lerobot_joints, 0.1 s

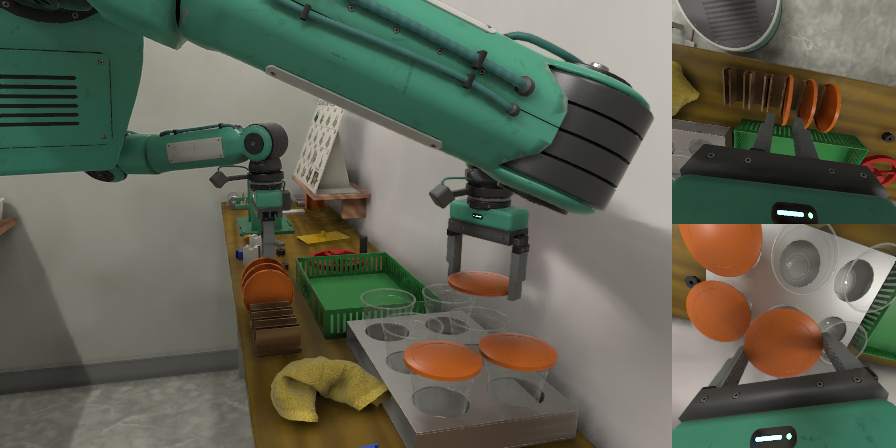R joints 64 26 -79 82 67 -85 46, 635 -118 172, 1 1 -100, -14 99 1, 102. L joints 23 48 -44 120 50 -98 35, 437 260 157, 0 0 -100, 28 96 0, 26. Torso joints 818. Base. Camera 45 -685 452, 49 84 -23, 87 -50 0
{"right_j1.pos": 64.0, "right_j2.pos": 26.3, "right_j3.pos": -79.5, "right_j4.pos": 82.2, "right_j5.pos": 67.0, "right_j6.pos": -84.8, "right_j7.pos": 46.4, "right_grip.pos": 93, "left_j1.pos": 23.1, "left_j2.pos": 48.3, "left_j3.pos": -44.2, "left_j4.pos": 120.3, "left_j5.pos": 50.4, "left_j6.pos": -97.5, "left_j7.pos": 35.2, "left_grip.pos": 24, "t1.pos": 817.7, "forward.pos": 0.0, "left.pos": 0.0, "turn_left.pos": 0.0}

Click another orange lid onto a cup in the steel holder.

{"right_j1.pos": 63.4, "right_j2.pos": 26.0, "right_j3.pos": -79.6, "right_j4.pos": 81.6, "right_j5.pos": 66.6, "right_j6.pos": -84.1, "right_j7.pos": 46.2, "right_grip.pos": 84, "left_j1.pos": 22.7, "left_j2.pos": 48.4, "left_j3.pos": -44.4, "left_j4.pos": 119.7, "left_j5.pos": 50.0, "left_j6.pos": -96.7, "left_j7.pos": 34.8, "left_grip.pos": 24, "t1.pos": 817.6, "forward.pos": -0.1, "left.pos": -0.1, "turn_left.pos": 0.0}
